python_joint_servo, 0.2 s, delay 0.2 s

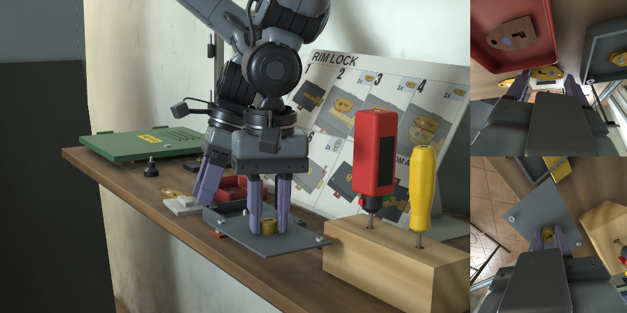R joints 70 23 -124 91 -48 -19 88, 367 -139 71, 0 0 -100, 93 -37 0, 25. L joints 54 6 -98 33 -71 -3 95, 420 159 23, -33 3 -94, -37 -92 10, 71. Torso joints 709. Base. Camera -102 -873 367, 48 85 -23, 87 -49 1
right.servo_j([1.217, 0.399, -2.169, 1.582, -0.833, -0.335, 1.540])
right.gripper.move(0.025)
left.servo_j([0.936, 0.107, -1.713, 0.573, -1.241, -0.046, 1.659])
left.gripper.move(0.071)
torso.move(0.709)
base.move(0.000, 0.000, 0.000)

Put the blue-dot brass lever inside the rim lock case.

right.servo_j([1.219, 0.401, -2.168, 1.586, -0.835, -0.335, 1.541])
right.gripper.move(0.000)
left.servo_j([0.932, 0.104, -1.715, 0.565, -1.230, -0.047, 1.655])
